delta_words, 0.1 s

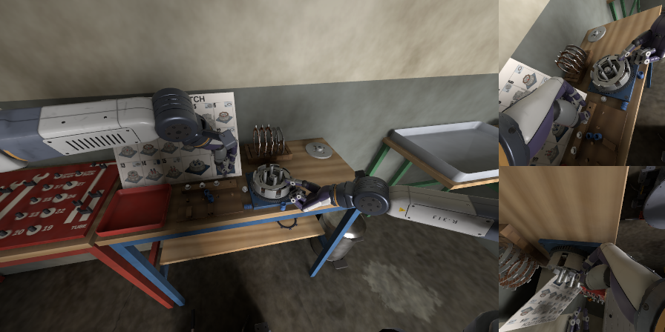R 125 408 388, -81 -10 58, -15 99 -4, 0, tips 15 40 125, 17 52 125, 6 45 63, -10 43 56, -22 42 51. L -63 329 372, 0 100 0, -53 0 -85, 4, tips 15 -33 125, 16 -60 125, 7 -44 75, -10 -40 66, -21 -39 60. Base. Camera 1306, 0 65 76, 100 0 0

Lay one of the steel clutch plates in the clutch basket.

R right 2 down 1t503514495i502489496m500500500r500499500l500500500 L right 0 close 1t500500500i500500500m500500500r500500500l500500501
